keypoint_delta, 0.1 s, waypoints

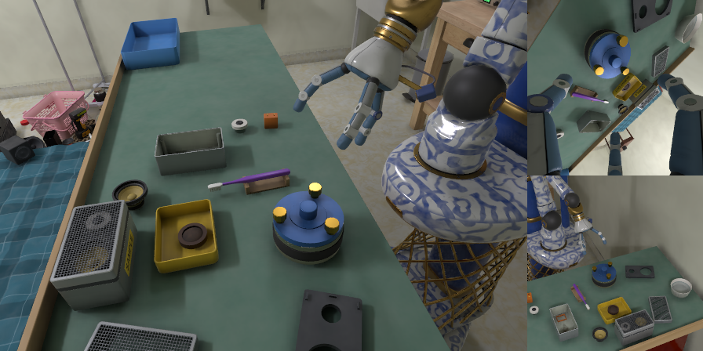R 106 322 495, -51 82 -27, -73 -58 -35, 132, tips 0 -74 147, 64 37 147, -63 37 147. Base. Camera 1413, -3 65 76, 100 4 0

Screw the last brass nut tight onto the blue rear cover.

R510499505487504494486471494t500493500i507504500m492504499 B499500500
